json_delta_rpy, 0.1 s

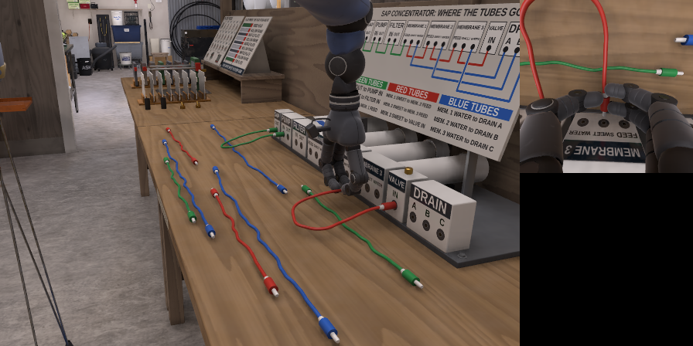R 718 -618 41, 5 -1 -100, 27 96 0, 3, tips 0 -16 159, 15 7 161, -15 13 161. Base. Camera 63 -1277 391, 53 79 -32, 83 -56 0

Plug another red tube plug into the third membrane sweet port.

{"arm": {"position": {"x": 1.4, "y": -0.4, "z": 0.2}, "grip": 0.00}}
